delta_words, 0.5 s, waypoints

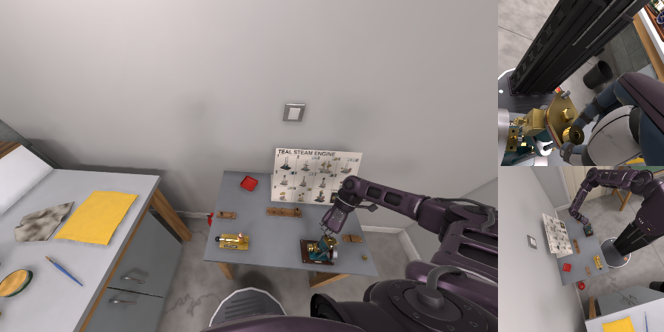R 303 633 231, 0 100 1, -62 1 -79, 7, tips 13 25 104, 13 53 105, 5 36 61, -8 34 55, -18 33 49. Base. Camera 828, 0 75 66, 100 0 0

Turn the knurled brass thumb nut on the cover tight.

R right 0 cw 39 close 7t500513496i502486495m500500495r500500497l500501497 B500500500
